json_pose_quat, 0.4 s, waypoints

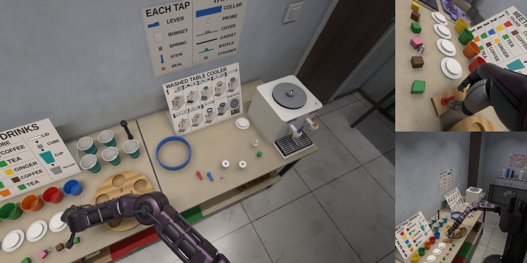R 657 0 68, 0 0 -100, 96 26 0, 12, tips 13 22 104, 13 57 106, 6 36 62, -9 34 56, -18 33 50. Base. Camera 196 -160 988, 29 -44 -85, -82 -58 2
{"arm": {"position": [0.657, 0.000, 0.068], "rotation": [0.001, -0.606, -0.795, 0.001], "gripper": 0.012, "thumb": [0.013, 0.022, 0.104], "index": [0.013, 0.057, 0.106], "middle": [0.006, 0.036, 0.062], "ring": [-0.009, 0.034, 0.056], "little": [-0.018, 0.033, 0.050]}, "base": [0.000, 0.000, 0.000]}

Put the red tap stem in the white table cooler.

{"arm": {"position": [0.658, -0.001, 0.038], "rotation": [0.000, -0.607, -0.795, 0.000], "index": [0.012, 0.057, 0.105], "ring": [-0.009, 0.034, 0.055], "little": [-0.018, 0.033, 0.049]}}
